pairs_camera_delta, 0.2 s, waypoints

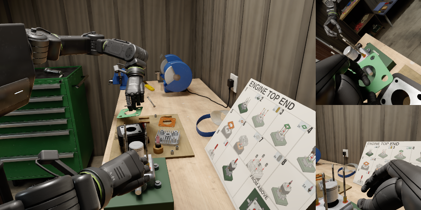R -63 130 477, -2 31 95, 85 -49 18, 11, tips 13 27 105, 18 51 105, 3 51 105, -10 52 102, -23 53 92. L -89 18 813, 5 93 36, 5 -36 93, 7, tips 15 -25 90, 15 -51 92, 5 -38 54, -8 -35 48, -18 -34 44. Base. Camera 462, -4 -94 -35

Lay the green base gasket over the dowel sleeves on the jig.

R: position x=+0 y=+0 z=+0 index index_x=+0 index_y=+1 index_z=+0 middle middle_x=+0 middle_y=+0 middle_z=+0 ring ring_x=+0 ring_y=+0 ring_z=+0 little little_x=+0 little_y=+0 little_z=+0 | L: position x=+7 y=-4 z=-56 rotation rx=-0.5 ry=-1.3 rz=-0.6 grip=-7 thumb thumb_x=+1 thumb_y=-4 thumb_z=-2 index index_x=+1 index_y=+4 index_z=-2 middle middle_x=+0 middle_y=+0 middle_z=+0 ring ring_x=+0 ring_y=+0 ring_z=+0 little little_x=+0 little_y=+0 little_z=+0 | base forward=+0 left=+0 turn_left=+0.0
